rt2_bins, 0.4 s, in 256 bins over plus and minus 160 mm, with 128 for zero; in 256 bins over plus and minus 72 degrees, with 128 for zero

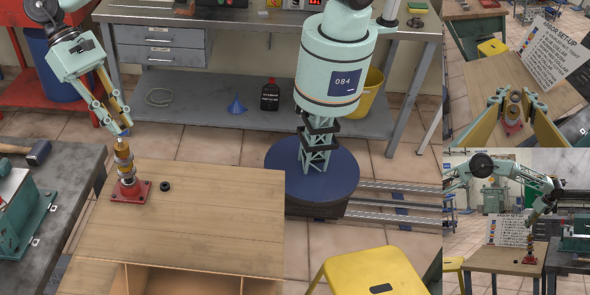R 534 -845 290, 51 43 -74, 64 -77 0, 26. Base. Camera 1429 -724 994, -73 13 -68, 17 99 0

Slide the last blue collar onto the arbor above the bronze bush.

0 119 120 120 128 128 128 255 128 128 128
